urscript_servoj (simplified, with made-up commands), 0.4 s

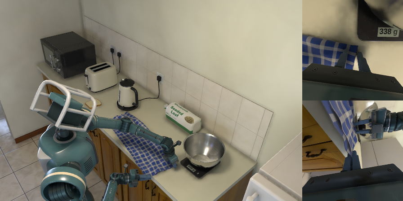R joints 23 -2 -84 79 -61 -71 3, 433 121 5, 98 15 -14, 14 3 99, 3. L joints 57 28 -62 73 45 -83 63, 590 207 17, 25 11 -96, 40 -91 0, 31. Torso joints 495. Camera 351 -957 1321, 6 82 -57, 100 -6 2
right: servoj([0.3996, -0.0263, -1.4575, 1.3787, -1.0575, -1.2385, 0.0592])
right: rq_move(249)
left: servoj([0.9908, 0.4800, -1.0899, 1.2789, 0.7857, -1.4557, 1.0976])
left: rq_move(183)
set_torso([0.495])

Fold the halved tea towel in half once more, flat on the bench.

right: servoj([0.3996, -0.0265, -1.4569, 1.3786, -1.0551, -1.2382, 0.0580])
right: rq_move(255)
left: servoj([0.9871, 0.4852, -1.0892, 1.2806, 0.7856, -1.4521, 1.0950])
left: rq_move(195)
